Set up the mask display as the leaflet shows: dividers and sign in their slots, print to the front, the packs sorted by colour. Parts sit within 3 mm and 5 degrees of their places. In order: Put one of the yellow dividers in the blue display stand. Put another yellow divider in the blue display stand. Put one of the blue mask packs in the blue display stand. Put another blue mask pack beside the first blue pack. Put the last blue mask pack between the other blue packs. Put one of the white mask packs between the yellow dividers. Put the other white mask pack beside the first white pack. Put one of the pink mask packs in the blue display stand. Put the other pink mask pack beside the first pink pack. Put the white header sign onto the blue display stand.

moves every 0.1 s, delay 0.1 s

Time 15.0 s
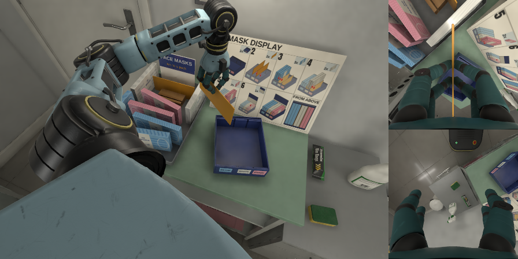C554 R601555256500600500438500579112t519434631i519566631m481566631r481434631e598511180 L518605367499600500590501543000t519505630i519493630m481494630r481506630e446567340 E551554

L558517459500524499500e546514503
L557518459500525499500e548515500
L557520459500525499500t500475483i500537469e550516497
R499500498 L554523461500524499500
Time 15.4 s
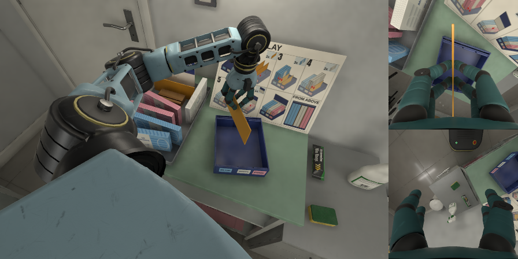C554 R601555256500600500438500579112t519434631i519566631m481566631r481434631e598511180 L536611354499600500598501518000t519505630i519493630m481494630r481506630e461571342 E551554

L545528467500521499500
L533532475500518499500
L519526485
L508515493500506499500
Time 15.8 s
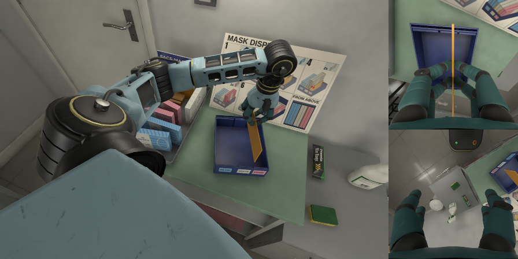C554 R601555256500600500438500579112t519434631i519566631m481566631r481434631e597511180 L550619344499600500600501495000t519505630i519493630m481494630r481506630e474576340 E551554

hold
hold
hold
hold
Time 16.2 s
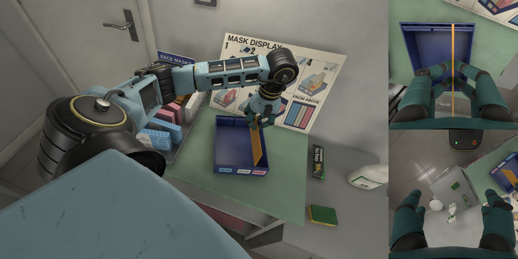C554 R601555256500600500438500579112t519434631i519566631m481566631r481434631e598511180 L552622343500600500600500492000t519505630i519493630m481494630r481506630e476577339 E551554

L499500499
hold
L498500500
L498500500
hold
Lt500475484m500537469
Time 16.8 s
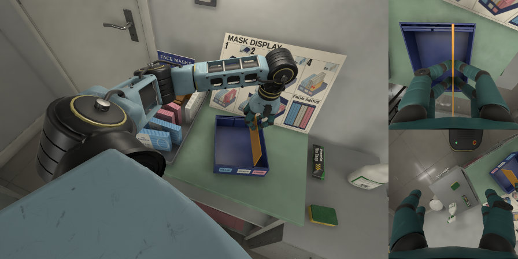C554 R601555256500600500438500579112t519434631i519566631m481566631r481434631e598511180 L552622343500600500600500492000t519505630i519493630m481494630r481506630e476577339 E551554

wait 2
L499504498499501500500
L499507498
L499509498
L500508498500501500500
